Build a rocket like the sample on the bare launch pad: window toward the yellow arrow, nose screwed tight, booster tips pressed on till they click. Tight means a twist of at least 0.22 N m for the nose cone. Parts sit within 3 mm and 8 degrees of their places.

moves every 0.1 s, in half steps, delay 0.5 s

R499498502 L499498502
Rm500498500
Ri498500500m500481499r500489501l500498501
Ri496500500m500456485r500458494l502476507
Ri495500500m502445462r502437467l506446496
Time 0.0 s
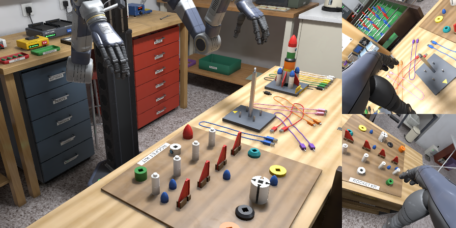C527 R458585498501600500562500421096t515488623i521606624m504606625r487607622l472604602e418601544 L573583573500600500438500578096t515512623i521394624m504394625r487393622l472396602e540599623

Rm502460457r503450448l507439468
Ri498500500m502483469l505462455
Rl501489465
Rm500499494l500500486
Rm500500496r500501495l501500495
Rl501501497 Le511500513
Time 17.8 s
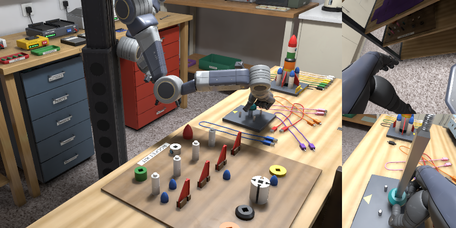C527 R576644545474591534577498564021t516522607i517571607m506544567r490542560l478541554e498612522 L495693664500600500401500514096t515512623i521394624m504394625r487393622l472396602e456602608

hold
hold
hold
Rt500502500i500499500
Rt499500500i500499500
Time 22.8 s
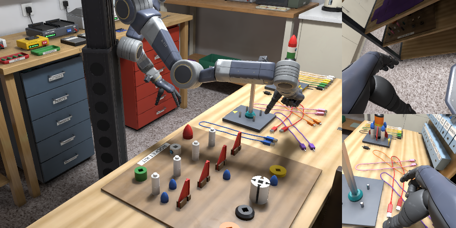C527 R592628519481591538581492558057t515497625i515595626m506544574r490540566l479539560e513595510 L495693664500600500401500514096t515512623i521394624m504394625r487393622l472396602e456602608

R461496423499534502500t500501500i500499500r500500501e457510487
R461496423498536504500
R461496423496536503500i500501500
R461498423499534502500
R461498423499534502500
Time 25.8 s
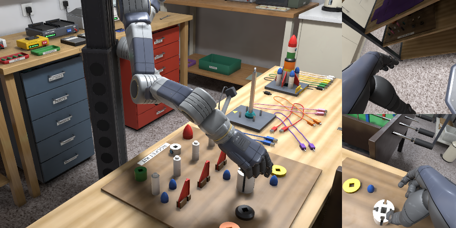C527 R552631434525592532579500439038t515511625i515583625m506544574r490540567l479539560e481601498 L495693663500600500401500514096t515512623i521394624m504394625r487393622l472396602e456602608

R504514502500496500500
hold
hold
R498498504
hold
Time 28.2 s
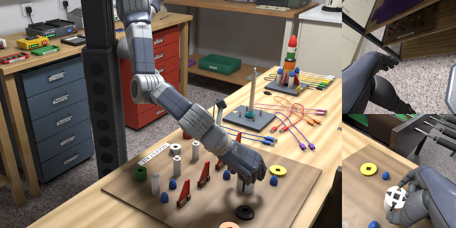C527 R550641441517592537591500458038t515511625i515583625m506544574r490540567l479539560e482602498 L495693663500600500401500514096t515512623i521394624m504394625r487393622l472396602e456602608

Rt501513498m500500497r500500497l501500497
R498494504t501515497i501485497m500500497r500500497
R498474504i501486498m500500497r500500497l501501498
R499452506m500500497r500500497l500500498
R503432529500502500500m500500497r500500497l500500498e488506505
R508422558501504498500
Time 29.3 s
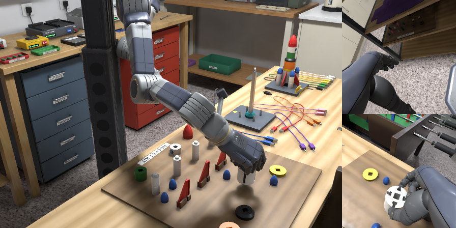C527 R551632443517592536590500457025t515519624i515575625m506544567r490540560l479540555e480602499 L495693663500600500401500514096t515512623i521394624m504394625r487393622l472396602e456602608

R517450601500506500500
R516450603500506500500
R514450602502506501500r500502499e508508515
R515452600502506501500e511502508
R515452600500506500500e520500506
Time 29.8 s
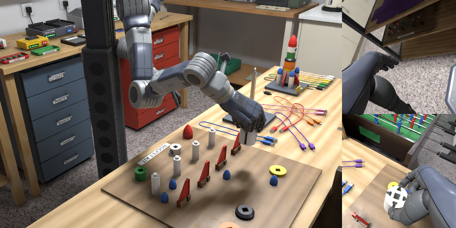C527 R555617468520592535587500451025t515519624i515575626m506544563r490541557l479541552e479611510 L495693663500600500401500514096t515512623i521394624m504394625r487393622l472396602e457602608

R516450603501506498500e529496501
R516450603500506500500
R515450600500506500500
R515450600500506500500
R516452599502506501500
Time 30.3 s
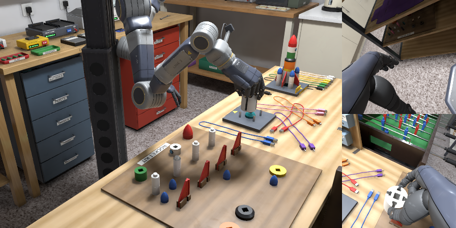C527 R561602497522592533583500445026t516519624i515575626m506545562r490543556l478542551e483614516 L495693663500600500401500514096t515512623i521394624m504394625r487393622l472396602e456602608

R516458594502506501500
R517482572500504500500
R514506548500502500500
R508510524
R501504507
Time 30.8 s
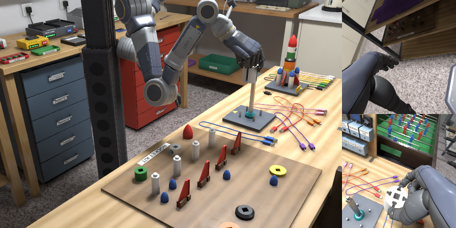C527 R566590522524592532580500440026t516519624i515575626m506545562r490543556l478542551e493611515 L495693663500600500401500514096t515512623i521394624m504394625r487393622l472396602e456602608

hold
hold
hold
R511498517e507494499
R523500530498502499500e517490502
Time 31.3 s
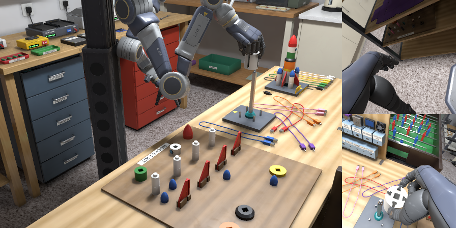C527 R570587538525592532578500437026t516519624i515575626m506545562r490543556l478542551e503607518 L495693664500600500401500514096t515512623i521394624m504394625r487393622l472396602e456602608

R524508533
R519514528498502499500
R510520516
R501522507
R497522501
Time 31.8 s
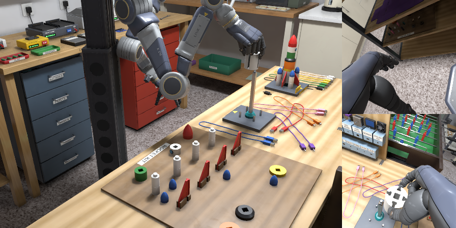C527 R571587539525591532578501438026t516519624i515575626m506545562r490543556l478542551e504607518 L495693663500600500401500514096t515512623i521394624m504394625r487393622l472396602e456602608

R497520501
R499522502
R499528502
R497540501
R497548501501500498500
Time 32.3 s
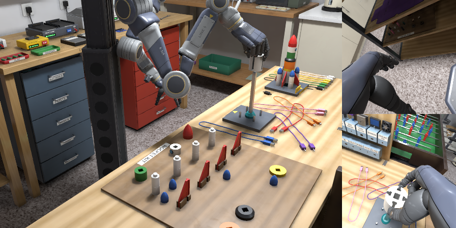C527 R576592545526592530577500436026t516519624i515575626m506545562r490543556l478542551e504608520 L495693664500600500401500514096t515512623i521394624m504394625r487393622l472396602e456602608

R497552501
R497554501
R499554502
R499552502e455518522
R499552502
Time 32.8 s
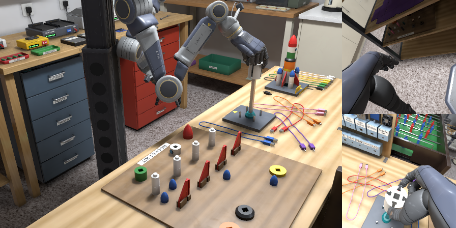C527 R576600545526592530577500436026t516519624i515574626m506545562r490543556l478542551e497613524 L495693664500600500401500514096t515512623i521394624m504394625r487393622l472396602e456602608

R499554502
R497554501
R499552502
R499550502
R497544501
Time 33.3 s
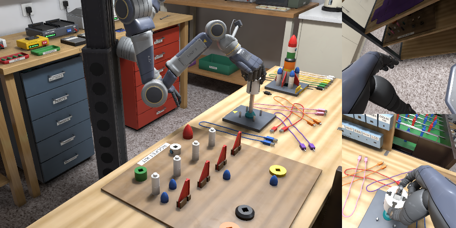C527 R576615545526592531577499437026t515519624i515574626m506545562r490543556l478542551e484619531 L495693664500600500401500514096t515512623i521394624m504394625r487393622l472396602e456602608

R499532502
R499520502
hold
hold
hold
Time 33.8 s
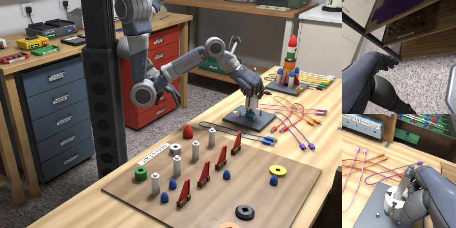C527 R576629545526592531577499437026t515518624i515574625m506545562r490543556l478542551e474623539 L495693664500600500401500514096t515512623i521394624m504394625r487393622l472396602e456602608

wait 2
R499500502t500507499i500493499
Rt500499500i500499500
Rt500499500i500502500
R497498501t500498500i500503500
R496484500t500497500i500504500
R492468494t500493500i500507500m500499503r500499502l500499501
R478456473t500495500i500505500m500499507r500497503l500498504
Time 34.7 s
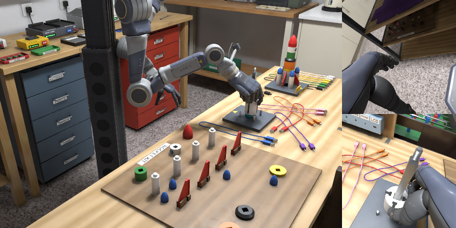C527 R576634545526592531577499436027t515518624i515575626m506545562r490543556l478542551e471623542 L495693664500600500401500514096t515512623i521394624m504394625r487393622l472396602e456602608

R463452454m500498507r500499505l500499503
R453450444m500499507r500499503l501499506
R449450442m500500505r500500502
R453452444m500501504r500500502l501499504
R457456448r500500502
R467466460r500500502
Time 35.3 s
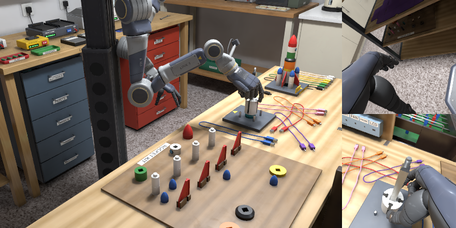C527 R574629542526592531577499436037t515511624i515582626m506544566r490542558l478541553e472623541 L495693664500600500401500514096t515512623i521394624m504394625r487393622l472396602e456602608

R478476473r500500502
R489488487r500500502
Rr500500502
hold
hold
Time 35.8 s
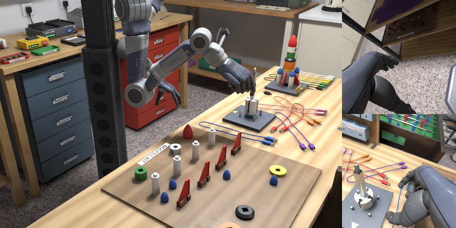C527 R561616527526591530577499436037t515511624i515583626m506543574r490541562l479539559e471623540 L495693664500600500401500514096t515512623i521394624m504394625r487393622l472396602e456602608

hold
Ri500501500m500500501
Rt500495501i502507501m500501512
Rt500487501i505515501m499510532
Rt500481499i506516499m499539546
Rt500483498i506514498m501559537
Ri504509498m501544517
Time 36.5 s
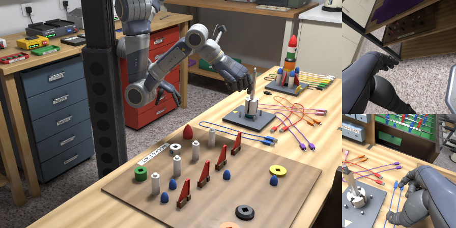C527 R558613523526592530577499436038t515511624i515583626m506544574r490541565l479539559e472623539 L495693664500600500401500514096t515512623i521394624m504394625r487393622l472396602e456602608

Rm501525502
Rm500510499
hold
hold
hold
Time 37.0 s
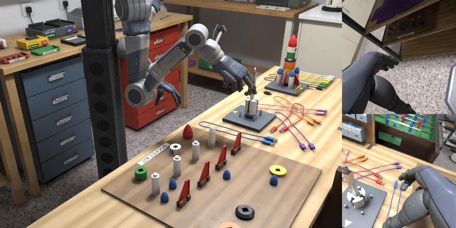C527 R558613523526592530577499436092t515490624i522603625m506590626r490541565l479539559e472623539 L495693664500600500401500514096t515512623i521394624m504394625r487393622l472396602e456602608

R489500483t500513501i500492501m500492500
R475504462t500516501i500489501m500488500
R461508437499498502500t500514501i500487501m500488500
R451508420t500512500i500489500m500488500e489500494
R447510411497498501500t500514500i500489500m500488500e490500488
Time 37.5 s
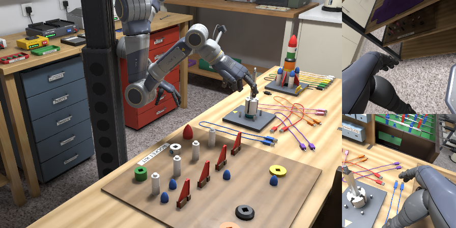C527 R558613523526592530577499436096t515488623i523606624m506606625r490541565l479539559e472623539 L495693664500600500401500514096t515512623i521394624m504394625r487393622l472396602e456602608

R444510408496500503500t500513500i500490500m500488500e493498483
R444510408496500503500t500511500i500489500m500488500
R446510409496498503500t500509500i500489500m500488500
R446510409t500509500i500488500m500488500
R445510411498500504500t500499500i500497500m500498500
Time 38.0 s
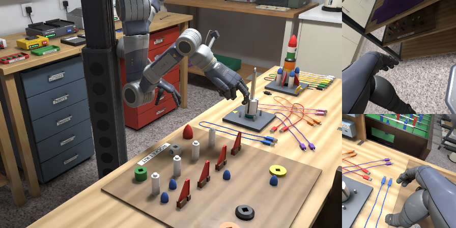C527 R549615508525592530578500437066t515508625i523589626m506589625r490541565l479539559e470623539 L495693664500600500401500514096t515512623i521394624m504394625r487393622l472396602e456602608

R445512411496500503500t500504499i500496499m500497499l500500499
R446510409496498503500t500502500i500495500m500496500l500500501
R445510411496498503500t500504500l500500501
R445510411496500503500t500503500i500496500m500496500
R445510411496500503500t500505499l500500499e482476448
